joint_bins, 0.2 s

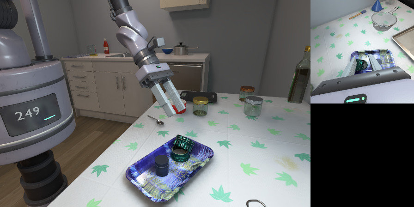R joints -39 47 116 -122 34 -40, 510 231 166, 63 -8 -77, -4 -100 7, 45. Torso joints 213. Camera 724 -162 361, -55 75 -37, 82 58 -4

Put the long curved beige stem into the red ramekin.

147 142 117 114 117 141 104 128
